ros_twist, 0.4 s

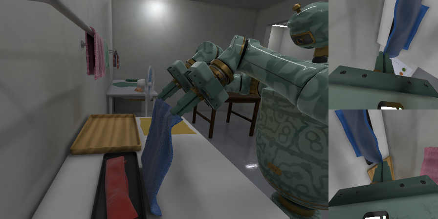R 570 -104 274, 73 0 -69, 69 1 73, 3. L 569 66 271, 72 1 -69, -69 0 -72, 3. Base. Camera 694 453 386, -23 -94 -26, -97 22 6

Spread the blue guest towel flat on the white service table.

right_twist: {linear: {x: -0.047, y: 0.000, z: -0.046}, angular: {x: 0.01, y: 0.17, z: -0.01}}
right_gripper: {position: 0.005}
left_twist: {linear: {x: -0.050, y: 0.000, z: -0.047}, angular: {x: 0.00, y: 0.17, z: 0.00}}
left_gripper: {position: 0.005}
cmd_vel: {linear: {x: 0.000, y: 0.000}, angular: {z: 0.000}}
